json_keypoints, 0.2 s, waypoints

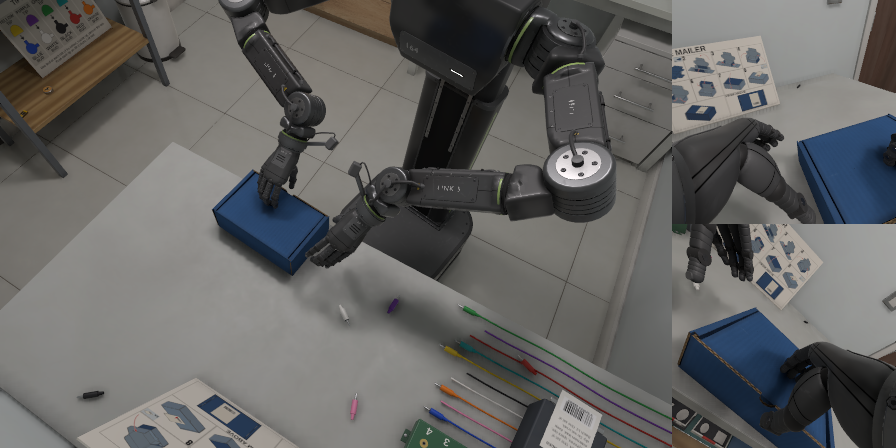R 503 -113 881, 11 2 -99, 99 12 11, 55, tips 13 6 104, 18 73 105, 3 73 105, -11 73 102, -23 73 92. L 542 46 921, 8 -52 -85, -98 -18 1, 81, tips 12 11 103, 18 -89 104, 3 -90 106, -11 -90 102, -24 -88 86. Base. Camera 877 336 1740, -40 -31 -86, -65 76 3
{"right": {"points": [490.2, -114.8, 1000.5, 466.6, -117.3, 877.1, 540.1, -108.0, 885.4], "thumb": [12.7, 6.0, 104.3], "index": [18.0, 73.2, 105.5], "middle": [3.1, 73.3, 105.0], "ring": [-10.7, 73.4, 102.3], "little": [-22.8, 72.9, 91.7]}, "left": {"points": [532.0, 108.5, 1022.6, 492.2, 37.2, 921.4, 591.2, 54.9, 920.0], "thumb": [12.1, 10.7, 103.1], "index": [18.1, -89.0, 104.1], "middle": [3.4, -89.6, 105.6], "ring": [-10.6, -89.9, 102.2], "little": [-23.7, -87.6, 85.9]}, "base": [0.0, 0.0, 0.000]}

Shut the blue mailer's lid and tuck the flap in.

{"right": {"points": [489.1, -115.0, 1024.8, 464.7, -117.4, 901.5, 538.2, -108.2, 909.3], "thumb": [12.7, 5.9, 104.3], "index": [18.1, 73.3, 105.5], "middle": [3.2, 72.0, 106.2], "ring": [-10.7, 73.6, 102.3], "little": [-22.8, 72.4, 91.7]}, "left": {"points": [531.8, 108.3, 1022.7, 492.2, 37.0, 921.4, 591.2, 54.8, 920.0], "thumb": [12.1, 10.8, 103.5], "index": [18.0, -88.7, 104.9], "middle": [3.4, -89.4, 105.5], "little": [-23.8, -87.3, 86.2]}, "base": [-0.7, 0.8, 0.000]}
